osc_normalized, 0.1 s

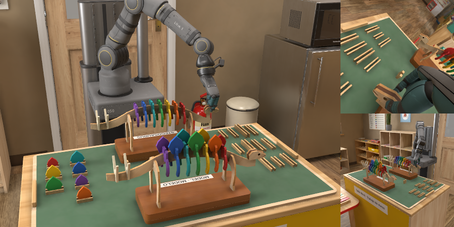R 431 279 155, -25 1 -97, 97 -3 -25, 6, tips 13 27 104, 13 52 105, 5 38 54. Base. Camera 1560 -263 653, -87 30 -39, 32 95 0

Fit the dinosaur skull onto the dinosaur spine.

[0.001, 0.001, -0.006, 0.002, 0.007, 0.000, 1.00, 0.000, 0.000, 0.000, 0.000, 0.000, 0.000, 0.000, 0.000, 0.000, 0.000, 0.000, 0.000]
